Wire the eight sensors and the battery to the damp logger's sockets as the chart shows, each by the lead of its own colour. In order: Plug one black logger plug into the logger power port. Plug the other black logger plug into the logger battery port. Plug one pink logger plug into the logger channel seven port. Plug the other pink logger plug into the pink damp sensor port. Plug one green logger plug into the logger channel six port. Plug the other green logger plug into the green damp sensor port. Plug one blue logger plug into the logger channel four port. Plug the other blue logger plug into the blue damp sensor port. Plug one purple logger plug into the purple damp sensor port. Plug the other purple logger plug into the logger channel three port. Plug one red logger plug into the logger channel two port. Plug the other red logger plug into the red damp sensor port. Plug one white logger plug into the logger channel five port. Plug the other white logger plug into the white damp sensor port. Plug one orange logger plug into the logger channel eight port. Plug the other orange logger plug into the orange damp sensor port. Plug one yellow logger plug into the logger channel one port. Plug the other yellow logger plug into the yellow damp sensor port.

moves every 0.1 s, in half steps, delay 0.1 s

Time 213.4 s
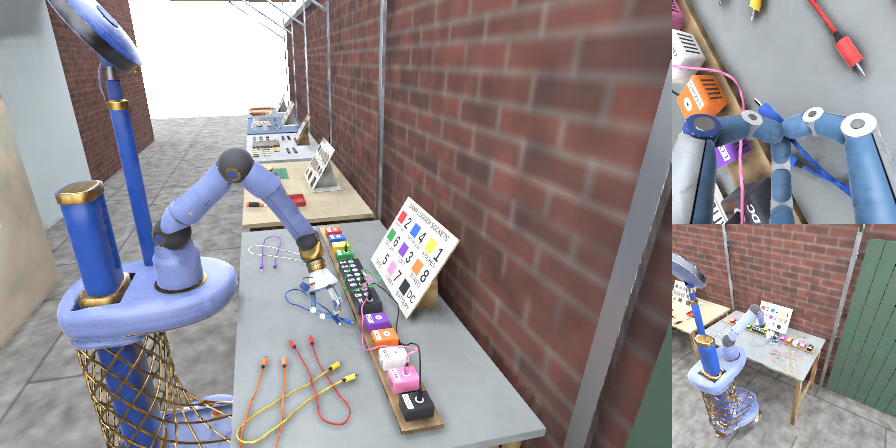C522 R495680504531582453457557570001t500491629i509502633m491501633e432564511

R501454518514510489500t500505497i485494488m516494488
R505436529524516482500t500506497i484494488m517494487
R507428538533520478500i483493487
R509426547542524473500t500507496i482493486m518493486
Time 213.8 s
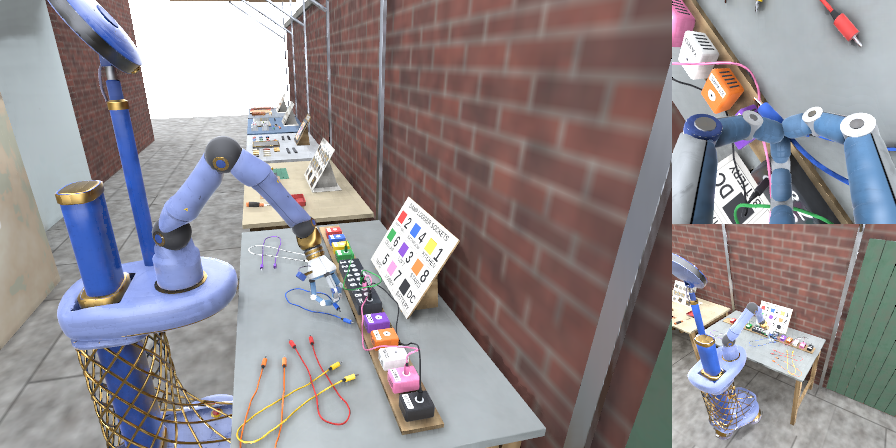C522 R495668510537585463471549583001t500491630i509502633m492501633e422555511

R512434553546528474500m519493484
R515444560547530477500t500508495i481492484m520492484
R518454563549528479500t500509494i480492483m520492483e466480497
R520462565551528479500i480491483m521491482e474488495
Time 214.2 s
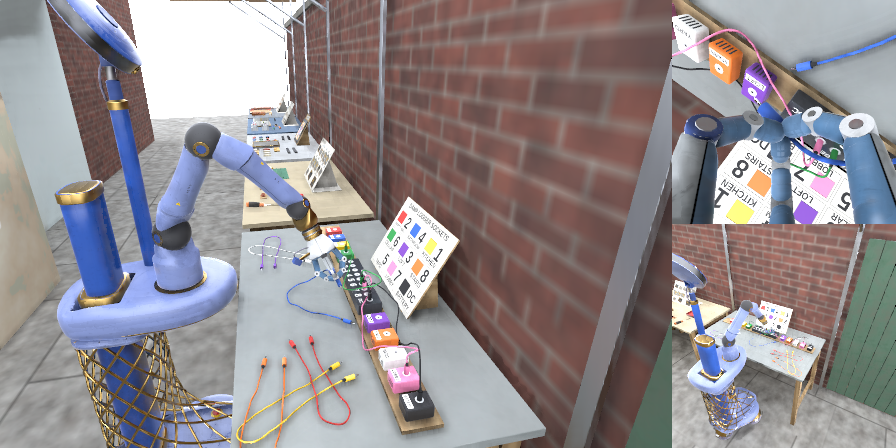C522 R499656523547586483498520598001t500492630i509502634m492501634e411548512

R521470569554528482500
R522480574554526486500i479491482
R526490574555528490500
R527498572554526492500
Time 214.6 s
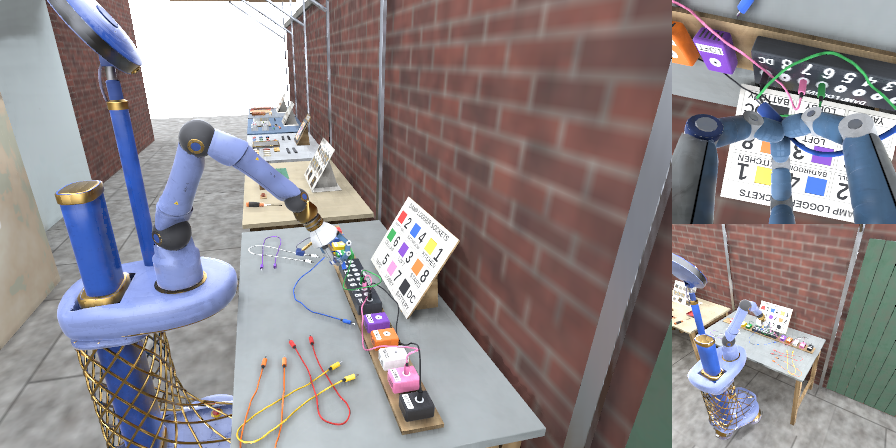C522 R504651539556583506519480596001t500492630i508501634m492501634e410547513

R527506572556524495500
R524514568558524497500
R524524564557524501500
R525532562557522503500
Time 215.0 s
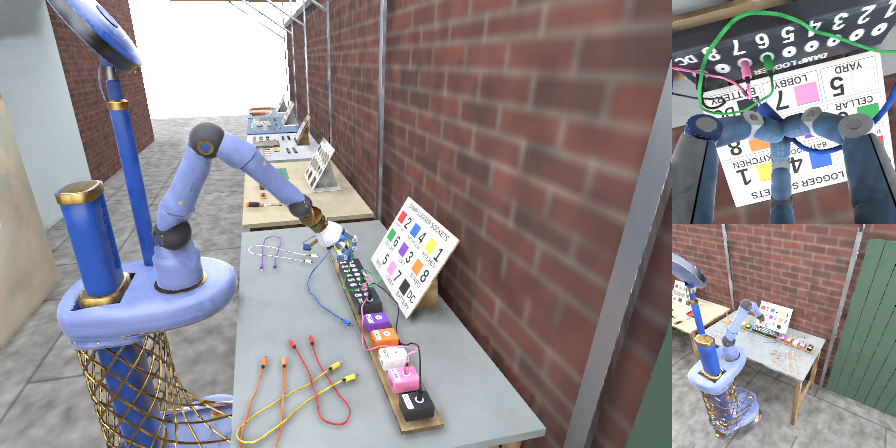C522 R509653553560576526533447578001t500492630i508501634m492501634e414549516

R524540556552518504500t500510494
R523548549548516505500
R521550541538512505500m522491481
R516548534526508503500t500510493
